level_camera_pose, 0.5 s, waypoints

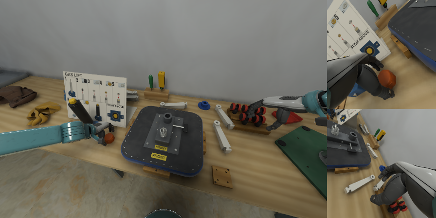R 378 328 275, 0 100 0, -38 0 92, 54, tips 15 12 124, 24 81 126, 7 82 125. L -306 528 331, 0 100 0, -6 0 -100, 73, tips 15 -3 125, 24 -91 126, 6 -90 125. Base. Camera 1339, 0 69 72, 100 0 0
R595582319500600500462500592054t500500500i500500500m500500500 L423632333500600500494500400073t500500500i500500500m500500500 B500500500

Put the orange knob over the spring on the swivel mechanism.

R595582319500600500462500593055 L423634333500600499493499400058t500494500i500508500m500510500
